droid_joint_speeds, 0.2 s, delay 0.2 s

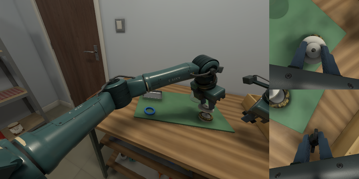R joints 93 55 -78 104 -105 88 -5, 535 -272 913, 41 -3 -91, 72 -60 35, 17. L joints 89 -4 -71 61 -106 78 12, 565 -142 915, 30 -37 -88, -78 -62 0, 31. Torso joints 243. Base. Camera 114 32 1197, 81 31 -50, 36 -93 0

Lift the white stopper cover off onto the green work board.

[0.00, 0.00, 0.00, 0.00, 0.00, 0.00, 0.00, 0.92, -0.27, 0.49, -0.08, 0.58, -0.09, -0.12, 0.07, 0.84, 0.000, 0.000, 0.000, 0.00]
